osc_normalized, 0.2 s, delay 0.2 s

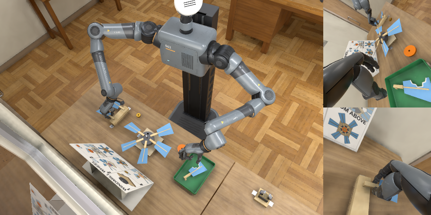R 485 -347 57, 0 1 -100, 88 -47 0, 0, tips 16 34 123, 24 55 125, 6 44 64, -13 42 57. L 530 275 166, 40 4 -92, -16 99 -3, 63, tips 17 -8 124, 27 -86 125, 6 -87 124, -13 -40 67. Base. Camera 948 499 1397, -42 -36 -83, -52 85 -10

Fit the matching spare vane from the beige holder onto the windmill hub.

[-0.001, -0.006, 0.074, 0.000, 0.000, 0.000, 1.00, 0.000, 0.000, 0.000, 0.000, 0.000, 0.000, 0.000, 0.000, 0.000, 0.000, 0.000, 0.000, 0.000, 0.000, 0.000, 0.000, 0.000, 0.000, -0.31, 0.000, 0.000, 0.000, 0.000, 0.000, 0.000, 0.000, 0.000, 0.000, 0.000, 0.000, 0.000, 0.000, 0.000, 0.000]
